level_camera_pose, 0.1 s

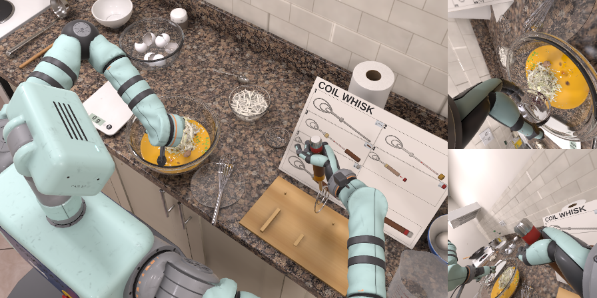R 138 896 632, -93 17 34, 34 0 94, 0, tips 17 50 94, 19 33 59, 5 31 55. L -192 1031 812, -63 62 46, -75 -33 -58, 66, tips 13 4 105, 18 -76 105, 3 -72 105. Base. Camera 1197, -2 81 58, 100 2 0
R535724408407517534534500594000t500500500i500500500m500500500 L452758453437562546425467442066t500500500i500500500m500500500 B500500500

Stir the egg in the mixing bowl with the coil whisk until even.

R535724408408518534534500594000t503511493i500500496m500504495 L453758451434550556426468441049t501473501i499521499m500508499
